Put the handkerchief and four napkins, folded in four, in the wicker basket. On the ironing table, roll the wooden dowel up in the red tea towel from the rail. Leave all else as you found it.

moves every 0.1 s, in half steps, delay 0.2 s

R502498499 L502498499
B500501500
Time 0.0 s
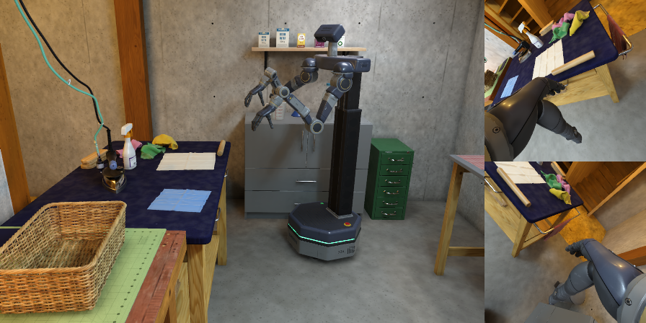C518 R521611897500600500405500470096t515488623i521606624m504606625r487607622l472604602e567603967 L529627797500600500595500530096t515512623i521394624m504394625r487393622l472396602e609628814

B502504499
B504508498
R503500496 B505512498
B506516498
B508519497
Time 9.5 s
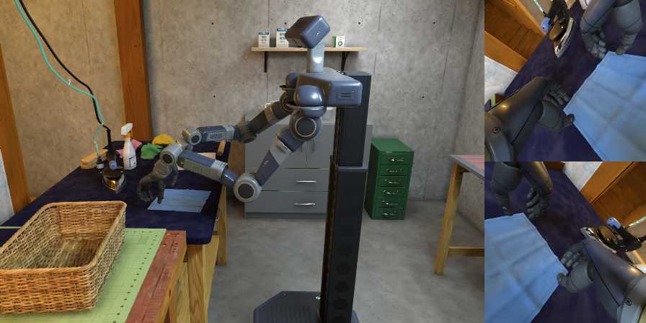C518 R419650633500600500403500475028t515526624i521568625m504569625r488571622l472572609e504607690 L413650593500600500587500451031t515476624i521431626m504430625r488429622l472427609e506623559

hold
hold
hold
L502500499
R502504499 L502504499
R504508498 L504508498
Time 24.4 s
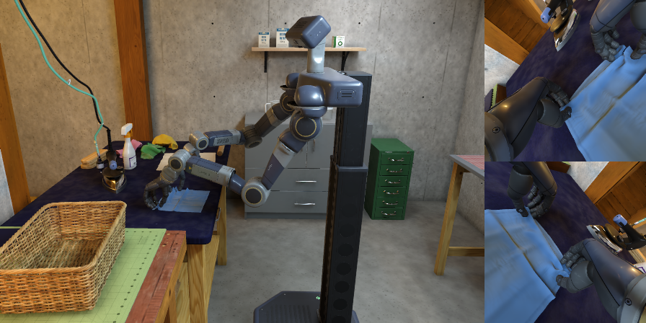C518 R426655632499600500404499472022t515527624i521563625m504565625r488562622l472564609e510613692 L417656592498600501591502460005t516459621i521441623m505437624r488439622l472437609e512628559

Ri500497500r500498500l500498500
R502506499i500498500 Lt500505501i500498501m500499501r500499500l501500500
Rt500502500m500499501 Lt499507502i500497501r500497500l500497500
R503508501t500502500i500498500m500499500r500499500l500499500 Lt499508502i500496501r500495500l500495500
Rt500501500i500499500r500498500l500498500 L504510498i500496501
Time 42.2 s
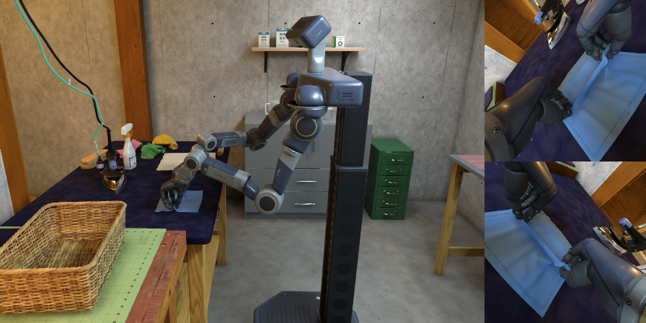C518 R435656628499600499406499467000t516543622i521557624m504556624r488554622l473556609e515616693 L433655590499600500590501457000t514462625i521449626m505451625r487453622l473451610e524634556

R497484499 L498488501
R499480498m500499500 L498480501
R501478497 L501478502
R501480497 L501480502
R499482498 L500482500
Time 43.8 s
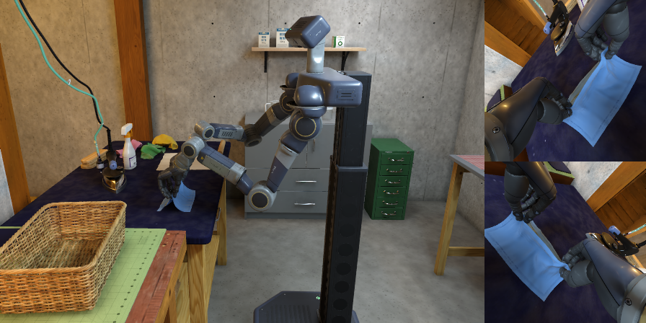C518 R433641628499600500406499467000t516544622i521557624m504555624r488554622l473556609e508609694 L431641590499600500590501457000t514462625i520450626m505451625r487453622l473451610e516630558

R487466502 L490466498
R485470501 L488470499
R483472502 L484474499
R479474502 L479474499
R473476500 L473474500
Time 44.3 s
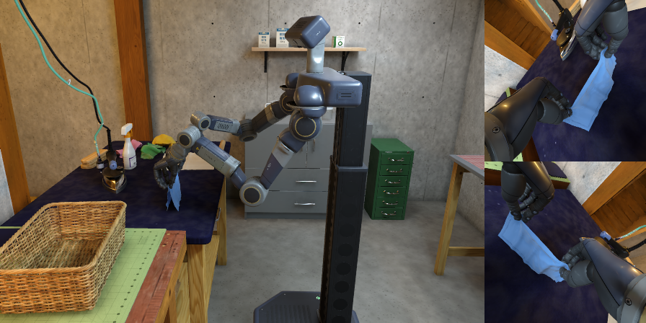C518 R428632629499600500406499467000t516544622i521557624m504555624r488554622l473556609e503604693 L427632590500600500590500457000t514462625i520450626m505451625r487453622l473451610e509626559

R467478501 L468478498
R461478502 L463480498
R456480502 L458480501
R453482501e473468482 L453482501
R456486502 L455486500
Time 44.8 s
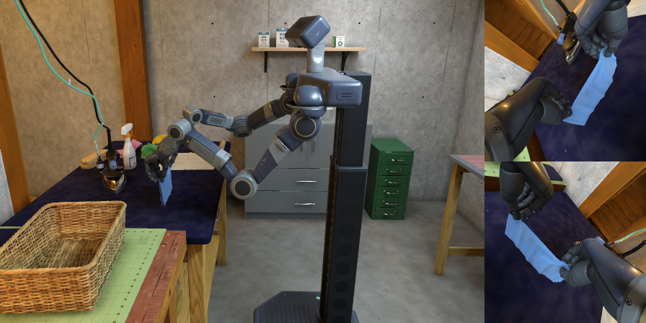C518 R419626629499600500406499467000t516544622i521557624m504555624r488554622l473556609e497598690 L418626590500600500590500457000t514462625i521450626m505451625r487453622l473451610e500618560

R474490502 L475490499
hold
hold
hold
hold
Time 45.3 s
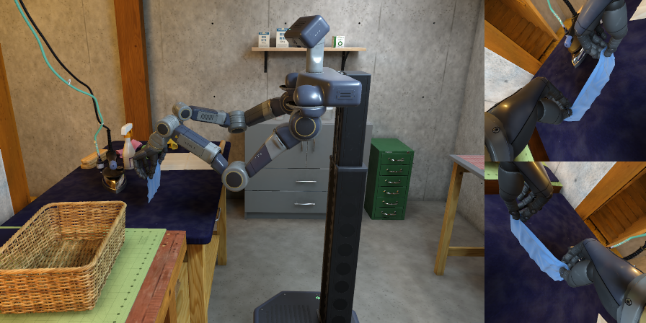C518 R411624629499600500406499467000t516544622i521557624m504555624r488554622l473556609e494594687 L410624590500600500590500457000t514462625i521450626m505451625r487453622l473451610e496614560

L500500500
R500500500
R500500500
hold
hold
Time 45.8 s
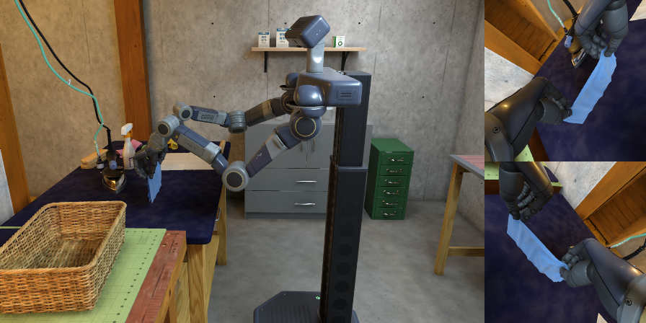C518 R411624629499600500406499467000t516544622i521557624m504555624r488554622l473556609e494594687 L410624591500600500590500457000t514462625i521450626m505451625r487453622l473451610e496614560

hold
hold
hold
hold
hold
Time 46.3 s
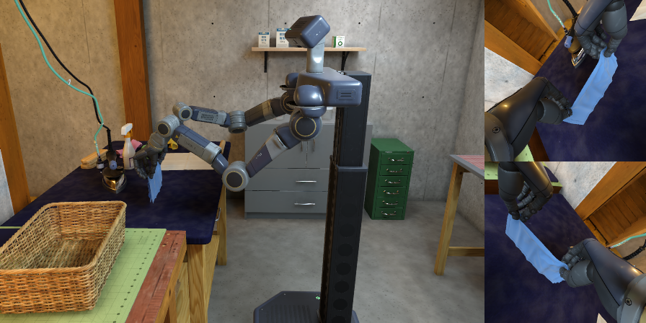C518 R411624629499600500406499467000t516544622i521557624m504555624r488554622l473556609e494594687 L410624591499600500590500457000t514462625i521450626m505451625r487453622l473451610e496614560

hold
hold
hold
hold
hold
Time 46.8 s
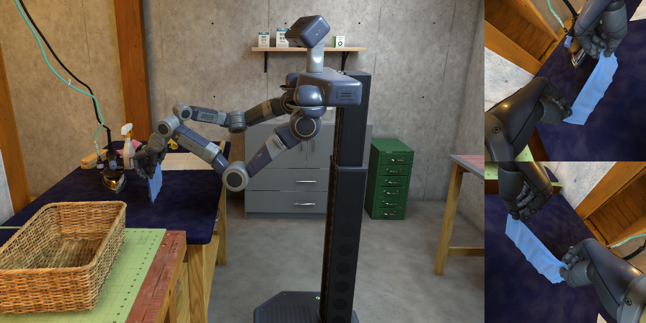C518 R411624629499600500406499467000t516544622i521557624m504555624r488554622l473556609e494594687 L410624591499600500590500457000t514462625i521450626m505451625r487453622l473451610e496614560

hold
R507512501500500504500 L508512498500500504500
R513524500501500506500 L513524498501500506500
R518528500501500506500 L517530498501500506500
R518528500501500506500 L519528497499500507500
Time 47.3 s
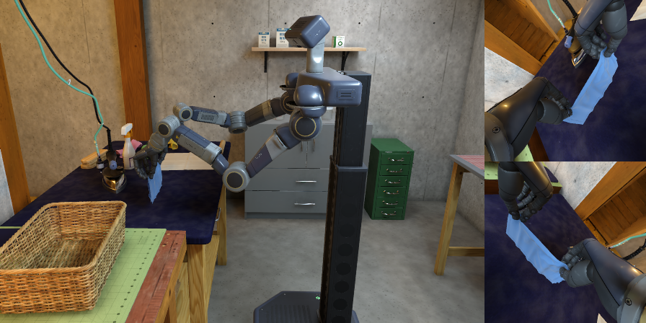C518 R411626629497600500406497467000t516544622i521557624m504555624r488554622l473556609e496596688 L410626591498600500590502457000t514462625i521450626m505451625r487453622l473451610e498616560

R520530499501500506500 L521528498499502507500
R521528498502500508500 L521528498499502507500
R526530498501500511500 L525530497500500509500
R530530501499500512500 L529530499502500513500
R535530498500500513500e537534513 L533532499500500513500
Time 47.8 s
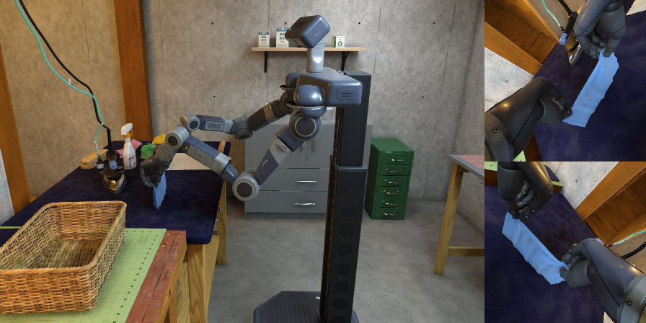C518 R416634629490600501406491467000t516544622i521557624m504555624r488554622l473556609e503605691 L415634590491600500590508456000t514462625i521449626m505451625r487453622l473451610e508625558

R538530499500500513500 L537532498500500513500
R539530498502500513500 L539530498500500513500
R541530498502500513500 L541528498500500513500
R539526498500500513500 L541526498502500513500
R540524500500500513500 L539524498502500513500
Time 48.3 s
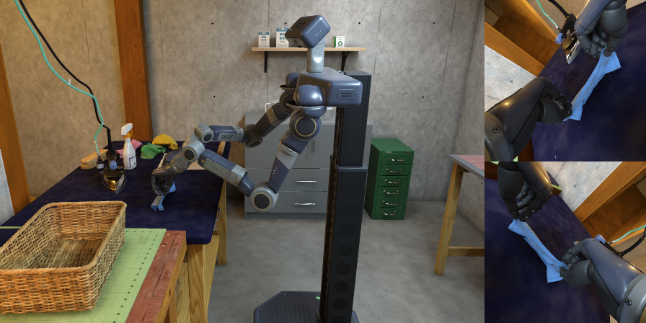C518 R425643629478597501408479467000t516544622i521557624m504555624r488554622l473556609e516616693 L424643590478598500588520457000t514462625i521450626m505451625r487453622l473451610e525634556

R539522498500500513500e555536498 L539522498500500513500
R538520499501500515500e555534495 L538520497501500515500
R538518499501500515500e561534488 L537518498501500515500
R538518499500500513500 L537516498500500513500
R538516499502500513500 L537516498500500513500
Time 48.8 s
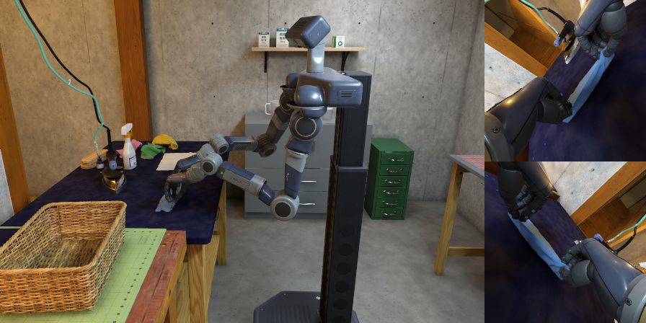C518 R435649629464593501412467467000t516544622i521557624m504555624r488554622l473556609e533627692 L434649590465594501584532457000t514462625i521449626m505451625r487453622l473451610e543639553

R538514499503500514500 L537516498501500515500
R536514500501500515500 L537512498501500515500
R533510499500500513500 L535510498500500513500
R521504498 L521506498
L506502499499500503500
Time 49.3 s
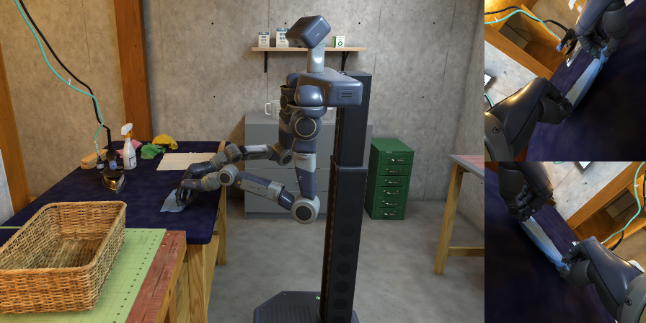C518 R444653629453588502417456466000t516544622i521557624m504555624r488554622l473556609e549633686 L443653590453588502579543457000t514462625i521449626m505451625r487453622l473451610e557640550

R501502502500500500500
hold
hold
hold
hold
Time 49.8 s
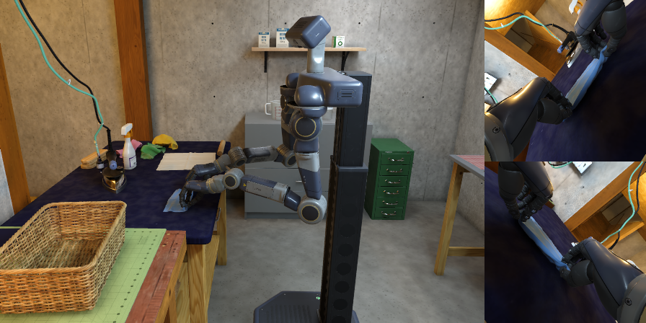C518 R446654628450586502418453466000t516544622i521557624m504555624r488554622l473556609e554634685 L445654590450587501578545457000t514462625i521450626m505452625r487453622l473451610e561639549

R502498499
hold
R503498501
hold
hold
R502498499
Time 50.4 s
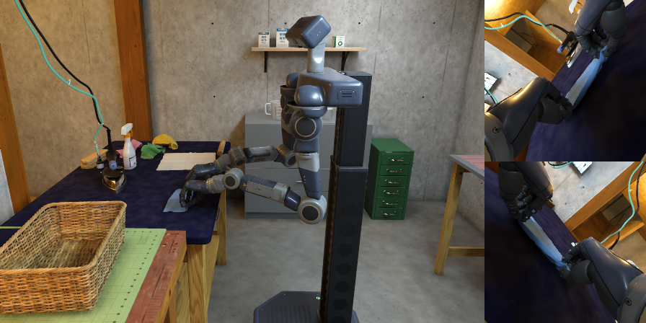C518 R446654628450587502418453466000t516544622i521557624m504555624r488554622l473556609e554634685 L445654590450587501578545457000t514462625i521450626m505452625r487453622l473451610e561639549

Rt501504499i499496499r500501500l500501500 Lt502485494i500509496m500501498r500498500l499499500
Rt500496501i500501500m500504501r500505500l499505500 Lt501495497i500500499m499494499r500491501l499495500
Rt499488502i500506500m500508501r500510500l499510500 Lt501506499i500489500m499486500r499484500l498486501
Rt499485503i500508501m500509501r500510500l499510500 Lt500511500i499486500m500485501r500487500l500485500
Rr500508500l501508500 L503498501t501512501i500486500m500488501r500490499
Lt500507501i500493500r501494500l501493499
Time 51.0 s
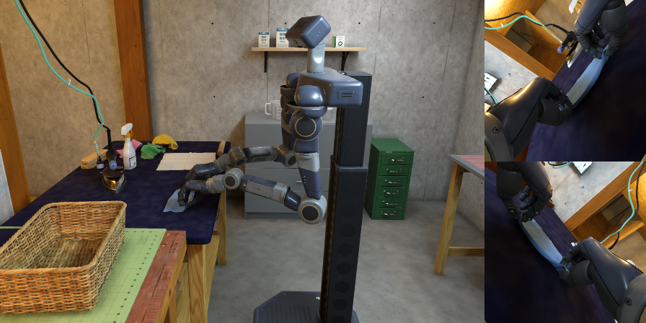C518 R446653628450587502418453466013t515535623i521562625m504562625r488562622l472564609e554634685 L445654589450587501578545457010t515466624i521441626m504440625r487440622l471439610e561639549

Lm500498500
Rt500498500
Li500501500
Rt501498500
R504500500t501497500m500501500 L504500498t501503500i500500499l500499500
R511498499 L510500497i500499500
R518498500t501496500i500501500m500501500r500501500l500501500 L517500498t501504500r500499500
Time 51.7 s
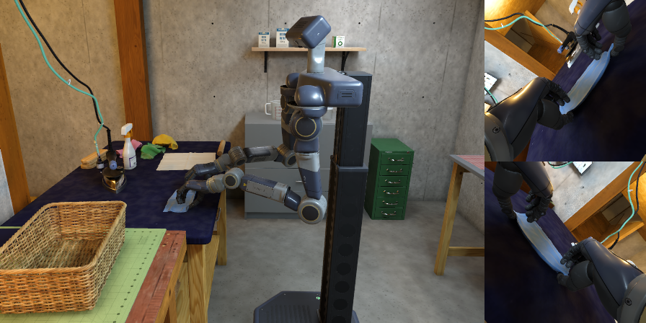C518 R446653628450587502418453466021t515529624i521565626m504565625r488566622l473568609e554634686 L445653590450587501578545457021t515471624i521435625m504434625r488434622l472432609e561639549

R526496503 L525498497
R529494504t500496500i500501500m500501500 L529494495t500505501m500499500l501499500
R529494504t500499500 L529494495
R526490503t500498500i500503500m500503500r500503500l500503500 L526490494t500505500i500497500m500497500r500497500l500497500
R522486505t500499500 L522484494t500501500
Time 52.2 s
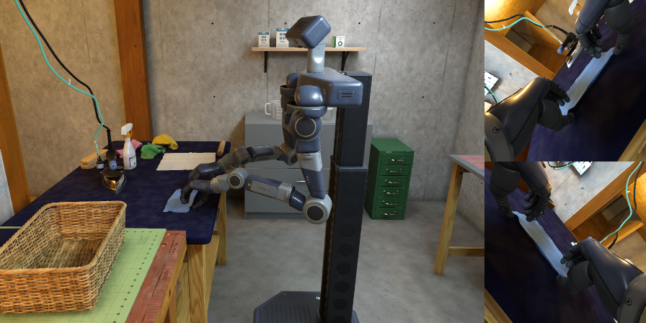C518 R452652629450586502418453466027t515525624i521566626m504566625r488567622l473569609e557632690 L451653589450587501578545457026t515475624i521434626m504434625r488433622l472431609e567638548

R521478507t500497500i500505500m500505500r500505500l500505500 L521478492t500502500i500495500m500495500r500495500l500495500
R521470507 L520470490
R521462510t500495500i500505500m500505500r500505500l500505500 L519462488t500504500i500495500m500495500r500495500l500495500
R521458512 L518458487
R516466510 L515466490
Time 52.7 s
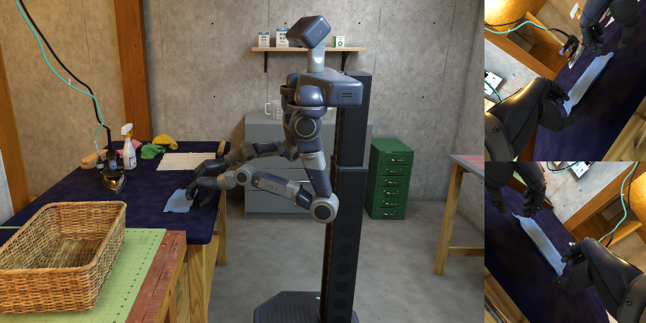C518 R458647631450586502418453466034t515522624i521571626m504572625r488572622l473574609e559629695 L456647587450587501578545457034t515478625i521429626m504428625r488428622l473426609e571637547

R508484503t500499500 L509484496
R502496499
hold
hold
L502498499
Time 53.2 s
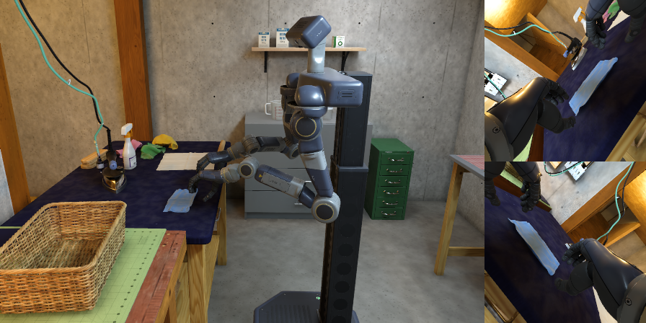C518 R460641633450586502418453466040t515519624i521574626m504574625r488575622l473577609e559628697 L459641585450587501578545457040t515481624i521426626m504426625r488425622l472423609e572637547

R503498501 L500498500500502500500t500502500i500499500m500498500r500498500l500498500
R504494512498502496500 L492496502499512494500
R504490522497502495500t500499500i500501500m500501500r500501500l500501500 L485492505498526487500t500503500i500497500m500497500r500497500l500497500
R506488526497502495500 L481490507499532485500
R506486526498502492500i500501500m500501500l500501500 L480490510499532485500t500503500i500496500m500497500r500497500l500497500
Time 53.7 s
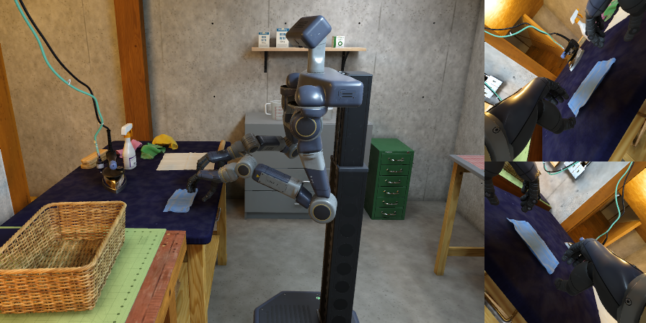C518 R461640634451587501417454467041t515519624i521574626m504574625r488575622l473577609e559627698 L457641585453588504576542451043t515482624i521425626m504424625r488423622l472422609e569638548

R506486526498502492500m500501500 L481492512497532486500
R506486526496502493500t500499500i500501500m500501500r500501500l500501500 L482492513497530486500t500503500i500497500m500497500r500497500l500497500
R507488528496502493500 L482494513499530485500
R506488526497502495500t500499500i500501500m500501500l500501500 L481496516499532485500t500503500i500497500m500497500r500497500l500497500
R506488526497502495500 L481496516497532486500t500503500
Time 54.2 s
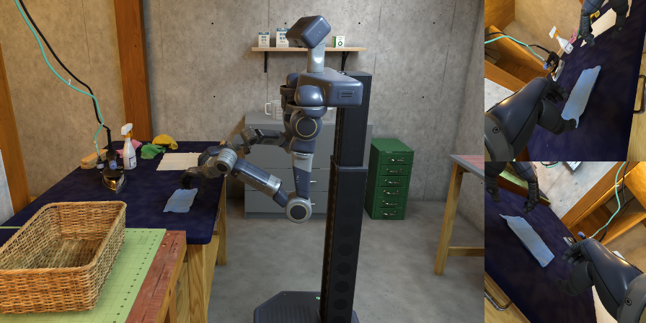C518 R462637642458591499414460470043t515518624i521576626m504576625r488576622l473578609e559623704 L452639589469594514563531429051t515486624i521420626m504420625r488420622l472418609e549640552

R506488526498502492500t500499500i500501500m500501500r500501500l500501500 L481496516497530486500t500504500i500497500m500497500r500497500l501497500
R506488526498502492500 L479498517499530485500
R506486526497502495500t500498500i500501500m500501500r500501500l500501500 L480500519497530486500i500498500m500498500r500498500
R506486526497502495500l500501500 L480504523493530490500l500499500
R506488526496502493500i500501500m500501500r500501500l500502500 L480508528489530496500
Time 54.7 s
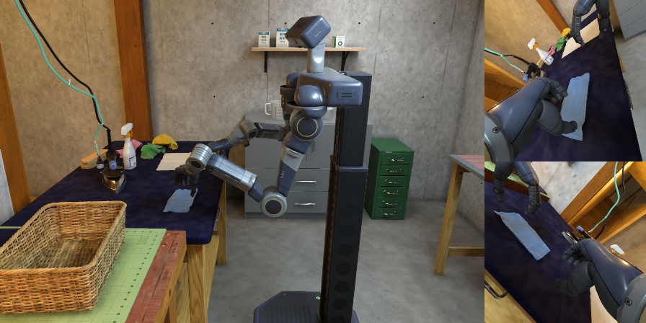C518 R463634650464593498410465473046t515517624i521577626m504577625r487578622l472579610e560616711 L446639595491598519540521411059t514490624i521416626m504416625r488416622l473414609e523634555

R506488526496502493500i500501500 L479516535487530500500
R506488526496502493500t500499500i500502500m500501500r500501500 L477524540486528498500
R506488526498502492500i500501500r500501500 L478530537487528497500
R506488526499502494500t500499500i500501500m500501500r500501500l500501500 L481530534488530499500
R505488524497502495500r500501500 L486528525488530499500
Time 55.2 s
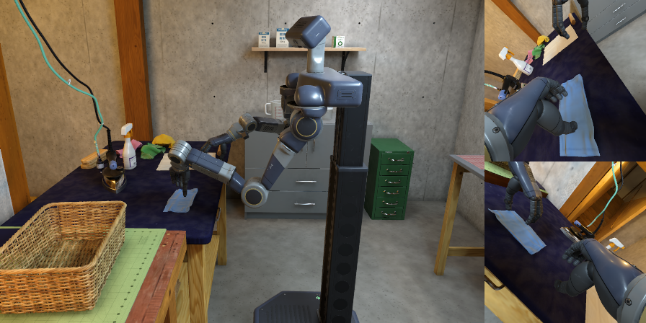C518 R465631658471596495408471476049t515515624i521579626m504578625r487579622l472581610e561609717 L440645604498600508513508401060t515491624i521416626m504416625r488415622l473413609e509626557

R506488522497502495500 L492524515488526499500
R504492513498502496500 L499520507493516499500
R504496504 L503516501
L501514497
L501514497
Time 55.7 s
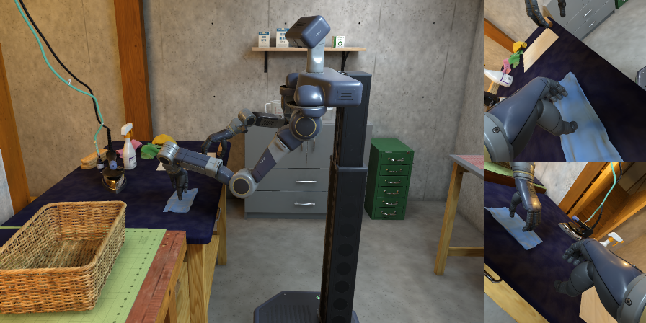C518 R466629663474596494406474478049t515515624i521579626m504579625r487579622l472582610e563604720 L438652609501600500494500400060t515491624i521416626m504416625r488415622l473413609e502620560

L501514497
L504512498
hold
L502500499
hold
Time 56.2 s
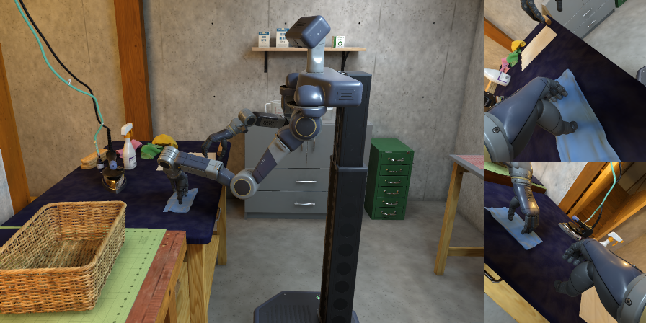C518 R466629663474596494406474478049t515515624i521579626m504579625r487579622l472582610e563604720 L438655608500600500494500400060t515491624i521416626m504416625r488415622l473413609e503621560

hold
hold
hold
R501498497
hold
R501500497
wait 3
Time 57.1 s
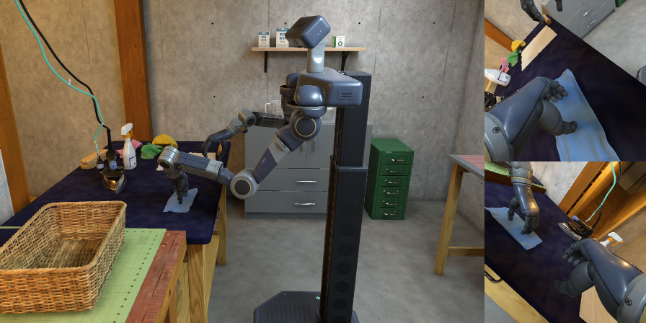C518 R466629662474596494406474478049t515515624i521579626m504579625r487579622l472582610e563605720 L438655609500600500494500400060t515491624i521416626m504416625r488415622l473413609e503621560

L503500496498500501500
L501502497
L502504499
L502506499498500501500
hold
hold
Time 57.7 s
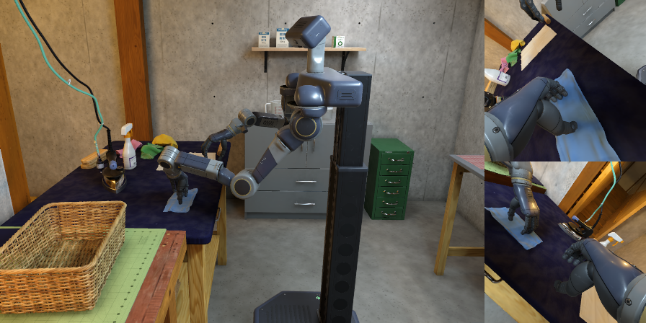C518 R466629662474596494406474478049t515515624i521579626m504579625r487579622l472582610e563605720 L438655609500600499494499400060t515491624i521416625m504416625r488415622l473413609e503621560

Lt500496500i500504500m500504500r500504500l500504500
Lt500495500i500505500m500505500r500505500l500505500
L503506496r500505500
Lt500496500i500505500m500505500r500505500l500504500
Lt500496500i500505500m500505500r500505500l500504500
Lt500496500i500505500r500505500l500504500
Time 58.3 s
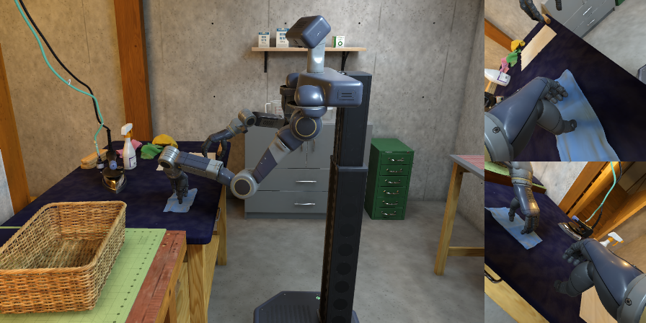C518 R466629663474596494406474478049t515515624i521579626m504579625r487579622l472582610e563605720 L438655609500600499494499400052t515487625i521419625m504420625r488420622l473418609e503621560

Lt500496500i500505500m500504500r500505500l500504500
Lt500496500i500505500m500504500r500505500l500504500
Lt500496500i500505500m500504500r500505500l500504500
Lt500495500i500505500m500504500r500505500l500505500
Lt500495500i500505500m500504500r500506500l500505500
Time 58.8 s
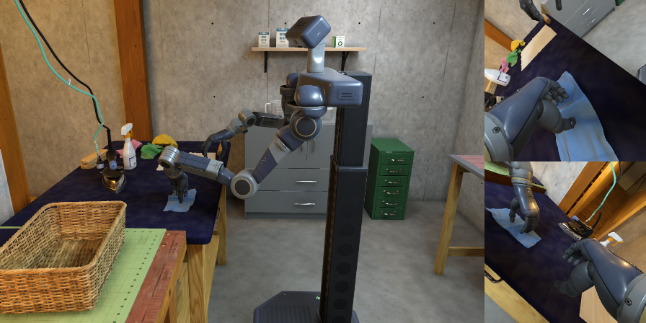C518 R466629662474596494406474478049t515515624i521579626m504579625r487579622l472582610e563605720 L438655609500600499494499400040t515481625i521424625m504427625r488428622l472424609e503621560

Lt500495500i500505500m500504500r500505500l500505500
Lt500495500i500505500m500504500r500506500l500505500
Lt500495500i500505500m500504500r500506500l500505500
Lt500495500i500505500m500504500r500506500l500505500
Lt500494499i500505500m500504500r500506500l500505500
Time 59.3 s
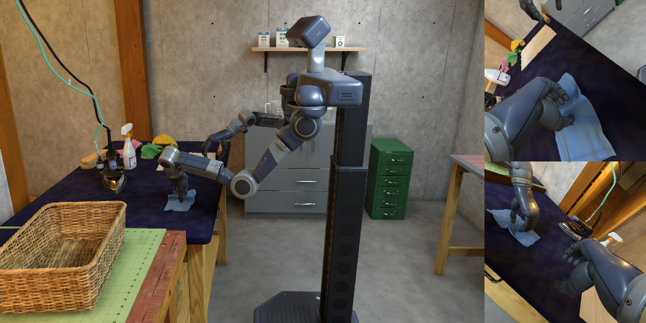C518 R466629662474596494406474478049t515515624i521579626m504579625r487579622l472582610e563605720 L438655609500600499494499400028t515475625i521431625m504433625r488436622l472432609e503621560

Lt500494499i500505500m500504500r500506500l500505500
Lt500495500i500505500m500504500r500506500l500506500
Li500505500m500504500r500506500l500506500
Lt500497500i500504500m500504500r500506500l500506500
Lt500495500i500504500m500504500r500506500l500506500
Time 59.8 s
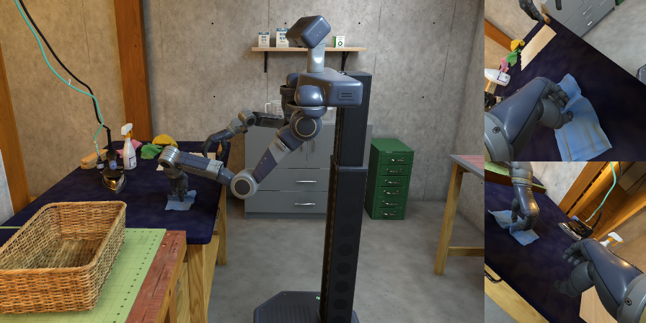C518 R466629662474596494406474478049t515515624i521579626m504579625r487579622l472582610e563605720 L438655609500600499494499400014t515467624i521438625m504439625r488446622l472440609e503621560

Lt500495500i500504500m500504500r500505499l501506500
Lt500495500i500504500m500504500l501506500
Lt500494499i500504500m500504500
Lt500494499i500505500m500504500
Lt500494500i500505500m500504500
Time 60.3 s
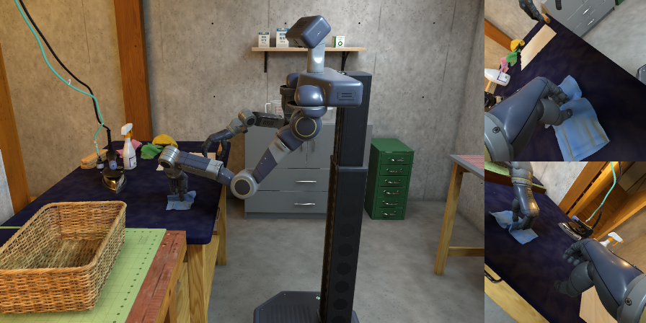C518 R466629662474596494406474478049t515515624i521579626m504579625r487579622l472582610e563605720 L438655609500600499494499400003t515463625i521444625m504445625r488453621l472449610e503621560

Lt501493500i500506499m500505500
Lt501498499i500501499m500505500
Lm500506499
Lt501490497i500506499m500502499
Lt502483495i499509498m500502498
